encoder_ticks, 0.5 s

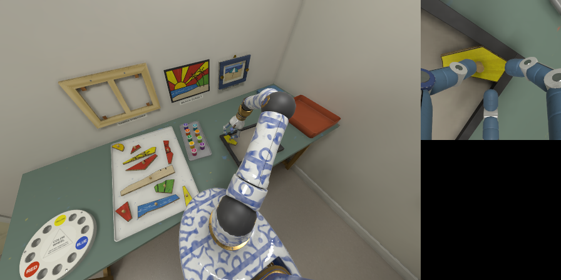R joints 59 54 26 83 -6 50 -38, 495 -305 89, 15 25 -96, 99 -3 14, 36, tips 0 -26 147, 23 13 146, -22 13 146. Torso joints 582. Base. Head -29 51. Camera 7 114 801, 55 -31 -78, -48 -87 0
2723,2658,2346,2995,1981,2615,1621,36,0,-26,147,23,13,146,-22,13,146,582,0,0,2048,1718,2627

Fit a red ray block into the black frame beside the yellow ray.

2619,2604,2341,3098,2024,2510,1772,40,0,-28,147,24,14,146,-24,14,146,582,0,0,2048,1718,2626
